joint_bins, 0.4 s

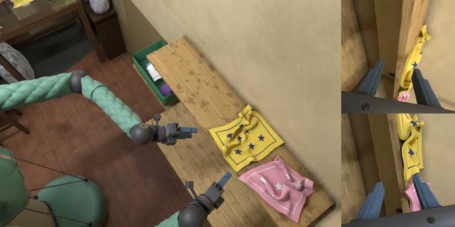R joints 22 27 15 109 46 -65 -104, 855 -507 1124, 93 22 -31, 30 7 95, 50. L joints 63 7 -70 97 4 -66 -30, 857 -284 1123, 86 -40 -32, 29 -13 95, 49. Torso joints 743. Base. Camera 595 -554 2079, 23 37 -90, 83 -55 -2

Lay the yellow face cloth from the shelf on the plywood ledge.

128 128 128 128 128 128 128 116 129 124 128 123 127 131 128 114 128 128 128 128
